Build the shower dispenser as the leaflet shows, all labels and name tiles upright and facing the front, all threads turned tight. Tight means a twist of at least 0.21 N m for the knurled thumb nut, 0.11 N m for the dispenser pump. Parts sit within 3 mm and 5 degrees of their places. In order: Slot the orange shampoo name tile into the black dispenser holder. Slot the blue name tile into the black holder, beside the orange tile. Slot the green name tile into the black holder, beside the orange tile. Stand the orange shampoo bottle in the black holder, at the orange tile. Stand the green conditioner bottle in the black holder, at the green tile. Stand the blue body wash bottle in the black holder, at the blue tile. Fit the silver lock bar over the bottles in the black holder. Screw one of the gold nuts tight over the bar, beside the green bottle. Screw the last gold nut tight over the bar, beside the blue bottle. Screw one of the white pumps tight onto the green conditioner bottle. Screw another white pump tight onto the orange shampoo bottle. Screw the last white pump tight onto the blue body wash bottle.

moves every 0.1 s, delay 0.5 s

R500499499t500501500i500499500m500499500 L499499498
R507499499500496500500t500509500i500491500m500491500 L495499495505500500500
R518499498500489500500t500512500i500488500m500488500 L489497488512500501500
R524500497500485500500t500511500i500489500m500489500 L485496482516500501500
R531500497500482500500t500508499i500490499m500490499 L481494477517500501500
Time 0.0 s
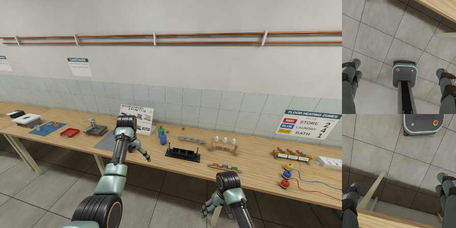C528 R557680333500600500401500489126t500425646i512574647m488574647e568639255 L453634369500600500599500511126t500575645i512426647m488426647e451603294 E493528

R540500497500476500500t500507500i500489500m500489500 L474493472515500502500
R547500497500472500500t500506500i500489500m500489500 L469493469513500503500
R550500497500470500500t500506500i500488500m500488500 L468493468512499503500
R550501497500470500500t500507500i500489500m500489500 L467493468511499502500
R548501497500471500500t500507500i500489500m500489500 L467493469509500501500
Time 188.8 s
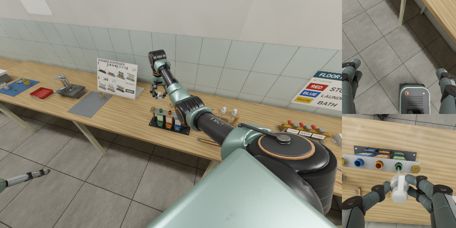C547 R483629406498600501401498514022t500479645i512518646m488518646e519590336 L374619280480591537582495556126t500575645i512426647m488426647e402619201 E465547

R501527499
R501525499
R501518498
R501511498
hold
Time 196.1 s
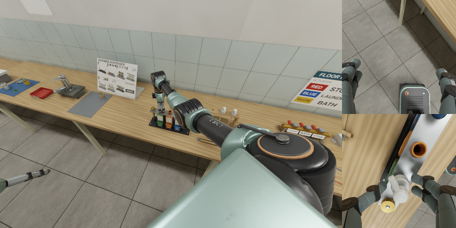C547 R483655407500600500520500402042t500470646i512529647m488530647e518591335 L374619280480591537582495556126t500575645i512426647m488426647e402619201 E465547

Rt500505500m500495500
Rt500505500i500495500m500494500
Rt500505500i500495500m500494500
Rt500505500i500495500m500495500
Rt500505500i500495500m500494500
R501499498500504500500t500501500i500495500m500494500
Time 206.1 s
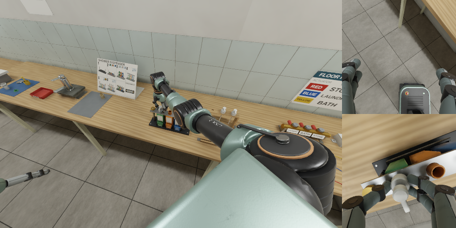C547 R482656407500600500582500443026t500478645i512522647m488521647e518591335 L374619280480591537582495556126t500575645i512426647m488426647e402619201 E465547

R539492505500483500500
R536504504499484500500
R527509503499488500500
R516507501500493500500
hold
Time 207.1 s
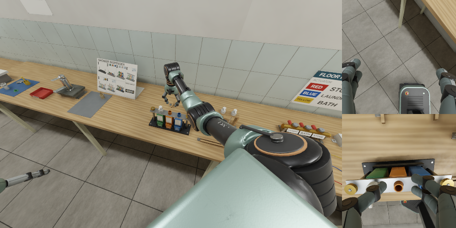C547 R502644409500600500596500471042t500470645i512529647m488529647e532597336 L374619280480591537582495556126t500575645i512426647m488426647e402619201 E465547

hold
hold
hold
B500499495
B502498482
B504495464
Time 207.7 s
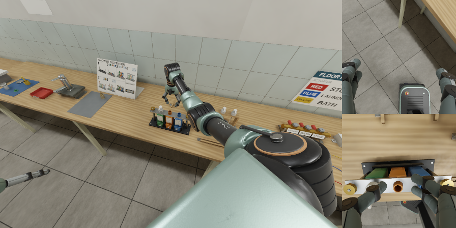C547 R502644409500600500596500471042t500470645i512529647m488529647e532597336 L374619280480591537582495556126t500575645i512426647m488426647e402619201 E465547

B505493449
B506492442
B506492441
B505492448
B504495463
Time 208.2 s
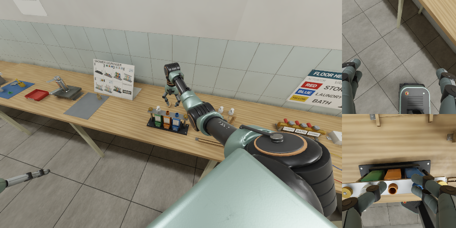C547 R502644410501600500596499471042t500470645i512529647m488529647e530597337 L374619280481591538583494556126t500575645i512426647m488426647e403619199 E465547

B502498482
hold
hold
hold
hold
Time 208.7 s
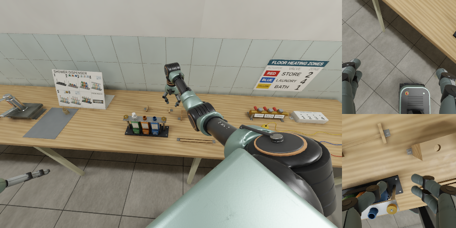C547 R502645409500600500596500471042t500470645i512529647m488529647e531597335 L374619279480591537582495556126t500575645i512426647m488426647e401619200 E465547

hold
hold
hold
hold
R508494499500478500500
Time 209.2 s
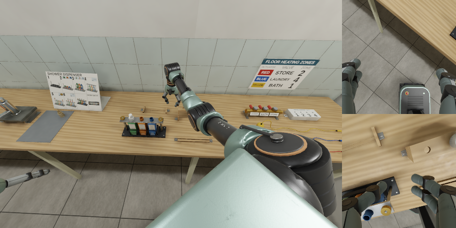C547 R502644410500600500596500471042t500470645i512529647m488529647e532597336 L374619280480591537582495556126t500575645i512426647m488426647e402619201 E465547

R516490501500457500500
R521490502500448500500
R522492502500447500500
R521495502500448500500
R522498502500448500500
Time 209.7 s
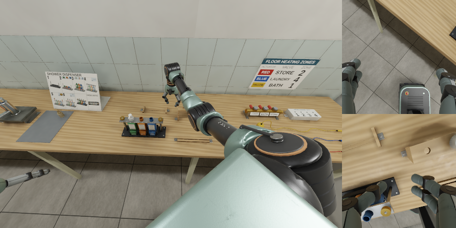C547 R504643410500600500600500492042t500470645i512529647m488529647e533597336 L374619280480591537582495556126t500575645i512426647m488426647e402619201 E465547

R522499502499448500500
R522499502500448500500
R522499502500448500500
R522499502500448500500
R522498502500448500500
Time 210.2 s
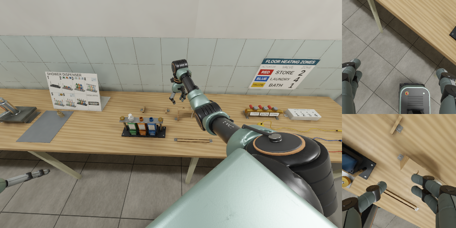C547 R516641411500600500563500578042t500470645i512529647m488529647e540597337 L374619280480591537582495556126t500575645i512426647m488426647e402619201 E465547

R522499502500447500500
R521499502500449500500
R522500502500449500500
R520503502500448500500
R520505502500447500500
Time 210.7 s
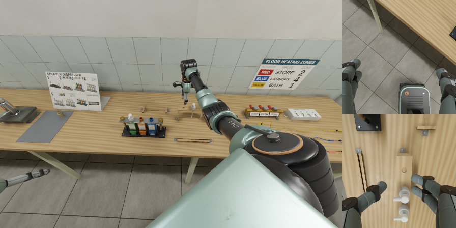C547 R526641413500600500479500598042t500470645i512529647m488529647e549597338 L374619280480591537582495556126t500575645i512426647m488426647e402619201 E465547

R518508501500448500500
R516509501500454500500
R510506500500471500500
R504501499500489499500
hold
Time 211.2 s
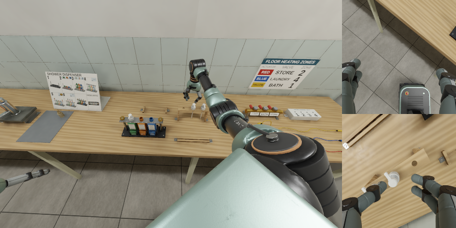C547 R538643415500600500404500528042t500470645i512529647m488529647e555595338 L374619280480591537582495556126t500575645i512426647m488426647e402619201 E465547

hold
hold
hold
R500508499
R499517499
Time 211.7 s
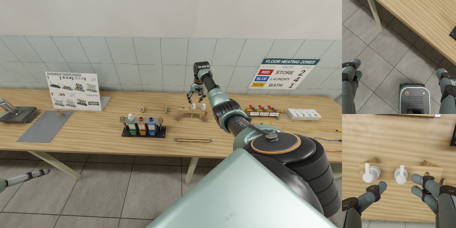C547 R542645416500600500400500493042t500470645i512529647m488529647e557595338 L374619280480591537582495556126t500575645i512426647m488426647e402619201 E465547

R499521499501501501500
R498521499
R499520499500501500500
R499517499500501500500
R499510499
hold
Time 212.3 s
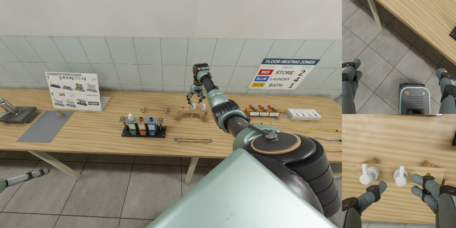C547 R542650416500600500400500493042t500470645i512529647m488529647e556596337 L374619280480591537582495556126t500575645i512426647m488426647e402619201 E465547

hold
R501498498
Rt500504500i500495500m500495500
R501499498500501500500t500505500m500494500
Rt500505500i500495500
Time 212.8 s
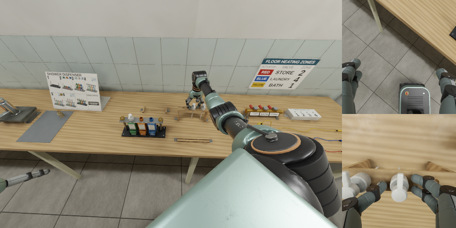C547 R541659416500600500400500495042t500470645i512529647m488529647e554597337 L374619280480591537582495556126t500575645i512426647m488426647e402619201 E465547

Rt500505500i500494500m500494500
R500498499t500505500i500495500m500494500
Rt500505500i500495500m500494500
Rt500505500i500494500m500494500
Rt500501500i500499500m500498500
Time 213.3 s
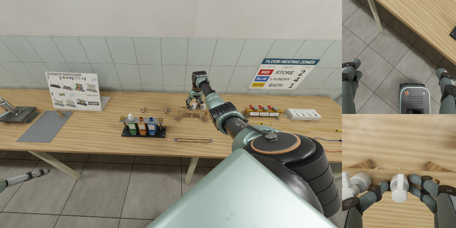C547 R541659416500600500400500496033t500474645i512525647m488524647e554597337 L374619280480591537582495556126t500575645i512426647m488426647e402619201 E465547

Rt500508497i500494498m500493497
R500497498t500517493i500488495m500487495
R500493498t500523490i500483493m500483493
R501480498t500521491i500484494
R501465498t500521491m500483493
